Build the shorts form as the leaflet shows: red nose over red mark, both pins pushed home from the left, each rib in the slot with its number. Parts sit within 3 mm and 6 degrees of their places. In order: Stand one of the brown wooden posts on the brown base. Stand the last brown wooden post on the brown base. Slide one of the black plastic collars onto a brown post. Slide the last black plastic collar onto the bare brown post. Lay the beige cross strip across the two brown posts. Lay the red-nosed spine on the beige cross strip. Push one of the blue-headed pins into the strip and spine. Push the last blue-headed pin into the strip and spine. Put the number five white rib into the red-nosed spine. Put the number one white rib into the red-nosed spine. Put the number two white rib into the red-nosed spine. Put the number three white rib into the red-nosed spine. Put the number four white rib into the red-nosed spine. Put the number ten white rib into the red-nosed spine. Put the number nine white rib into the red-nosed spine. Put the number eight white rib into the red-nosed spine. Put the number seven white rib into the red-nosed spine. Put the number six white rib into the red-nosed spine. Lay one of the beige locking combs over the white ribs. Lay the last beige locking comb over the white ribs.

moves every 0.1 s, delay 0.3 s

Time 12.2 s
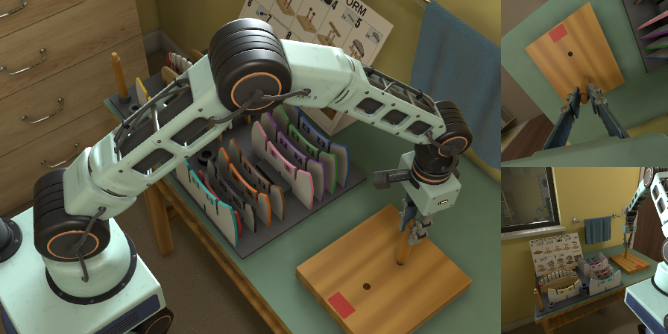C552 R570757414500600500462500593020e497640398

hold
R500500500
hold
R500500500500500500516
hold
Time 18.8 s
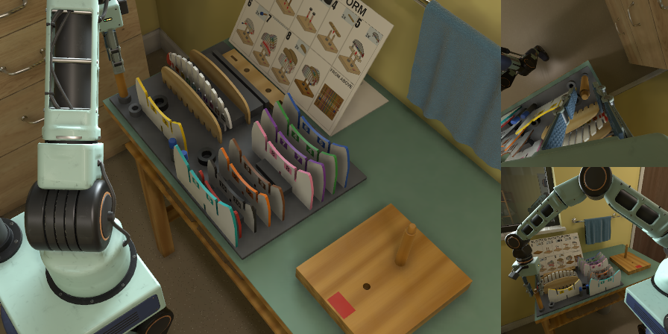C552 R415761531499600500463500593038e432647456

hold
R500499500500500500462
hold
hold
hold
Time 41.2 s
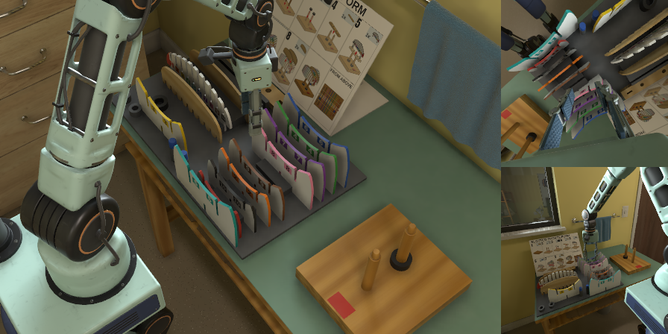C552 R493750479499600500473500596050e457623423

R459510536501497500500
R460511536500498500500
R460511536500498500500
R459511536501497500500
R459511536501497500500
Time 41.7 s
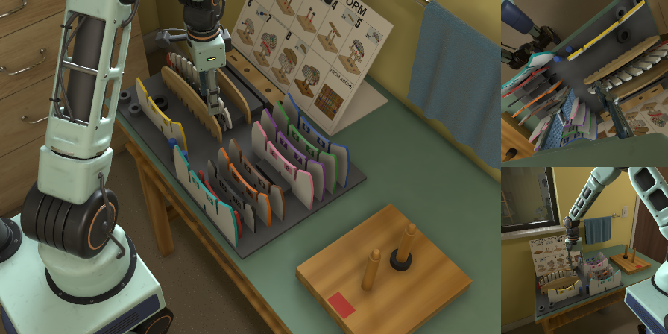C552 R470756498499600500468500595050e450628435

R460513535501498500500
R465522531501498501500
R470530526501498501500
R480534518
R489533510501499500500
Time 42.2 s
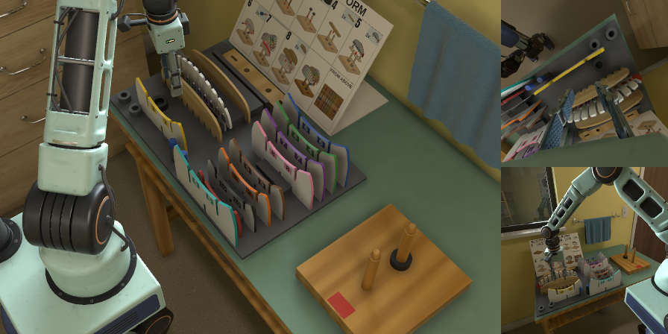C552 R447762517500600499465501594050e441638449

R496526504
R499517502
R500507501
R500502500
hold
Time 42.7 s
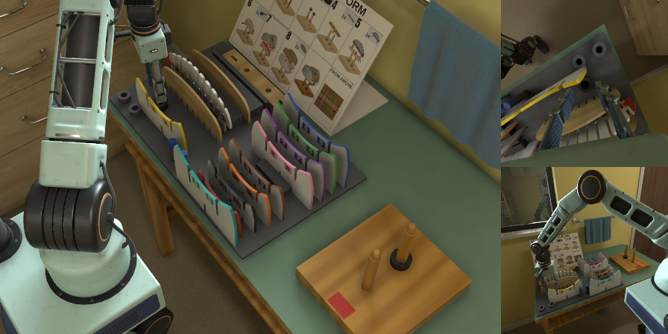C552 R437778525499600499463501593050e437651459

hold
R500503500
R500508500
R501513500
R501516500
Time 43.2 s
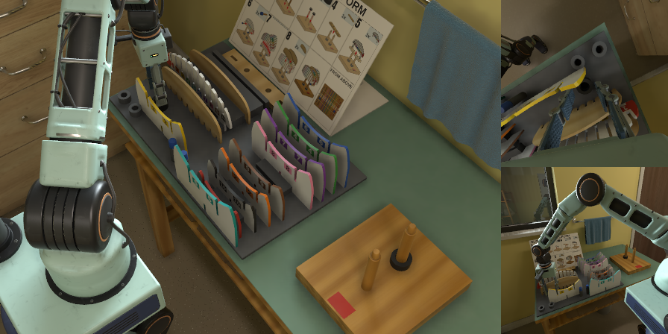C552 R437780526499600500463500593050e437652460

R500514500
R500510500
hold
hold
R500500500500500500460
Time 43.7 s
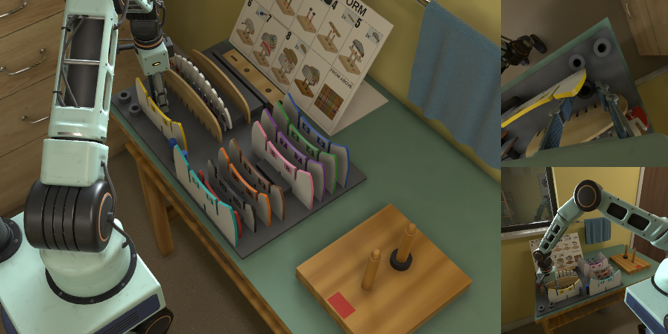C552 R437787526499600500463500593050e437656462

R500500500500500500460
R500500500500500500460
R500500499500500500460
R500500499500500500490
R500500500500500500490
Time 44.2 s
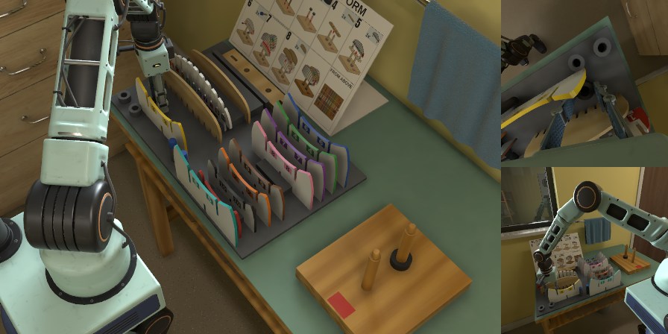C552 R437788526499600500463500593041e437657463

R500500501500500500490
hold
hold
hold
hold
R500495499
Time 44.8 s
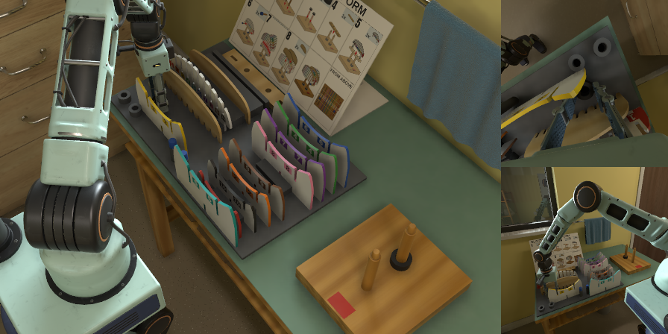C552 R437788526499600500463500593040e437657462

R500488499
R502477497
R506469493
R514464484
R522466475
R529472468
R532480463
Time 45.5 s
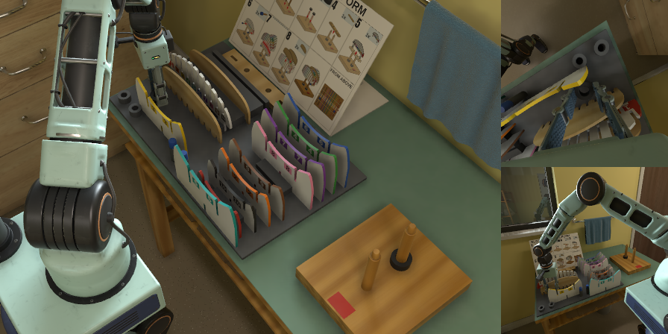C552 R439779524499600500462499593040e437650458

R534485461
R535486460
R535486460
R535487460
R534487461
